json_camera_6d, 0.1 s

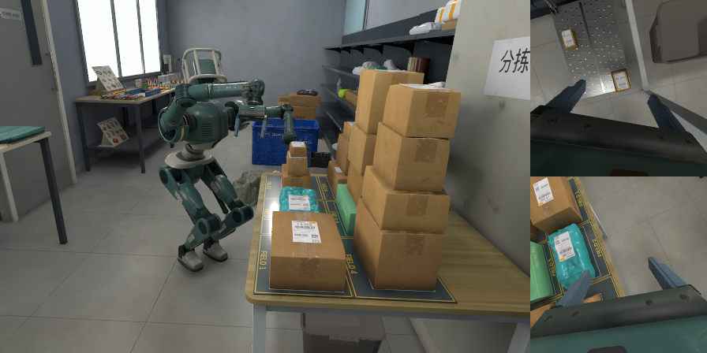R -64 -172 1404, -15 96 -24, -97 -10 20, 100. L 189 -18 1960, 28 93 25, -48 36 -80, 110. Base. Camera 1307, 3 -94 -34
{"right": {"position": [-0.064, -0.172, 1.404], "rotation": [-0.170, -0.268, -0.948, -0.974, -0.100, 0.203], "gripper": 0.100}, "left": {"position": [0.189, -0.018, 1.960], "rotation": [0.835, -0.102, -0.541, -0.477, 0.358, -0.803], "gripper": 0.110}, "base": [0.000, 0.000, 0.000]}

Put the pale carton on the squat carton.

{"right": {"position": [-0.064, -0.173, 1.405], "rotation": [-0.169, -0.269, -0.948, -0.974, -0.100, 0.203], "gripper": 0.100}, "left": {"position": [0.189, -0.018, 1.961], "rotation": [0.835, -0.102, -0.541, -0.477, 0.357, -0.803], "gripper": 0.110}, "base": [-0.002, -0.012, -0.020]}
